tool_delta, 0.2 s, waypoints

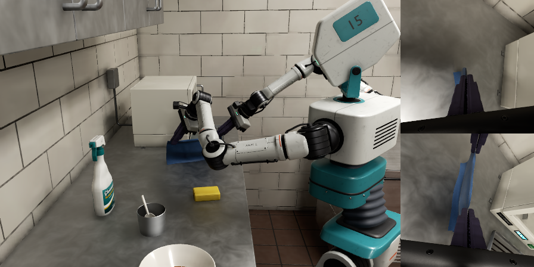R 67 534 1540, -68 70 23, -27 -52 81, 2. L -121 534 1479, -48 80 36, -27 -52 81, 2. Camera 650, 0 32 95, 100 1 0

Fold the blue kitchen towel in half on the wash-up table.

R495472506489500492498 L498471508487500495498
